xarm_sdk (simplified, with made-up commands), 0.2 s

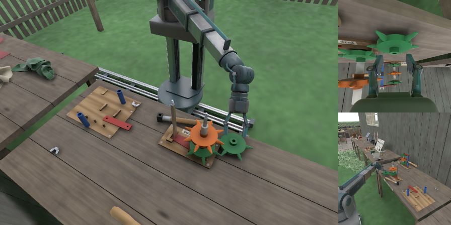R 657 622 830, 66 24 -72, -34 94 0, 58. Base. Camera 1124 645 1465, -53 -38 -76, -51 86 -7
arm.set_servo_cartesian([657.2, 622.5, 829.9, 179.7, 44.3, -160.4])
arm.set_gripper_position(510)
base.move(0.0, 0.0, 0.0)

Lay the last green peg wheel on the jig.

arm.set_servo_cartesian([676.0, 629.4, 809.9, 179.7, 44.2, -160.5])
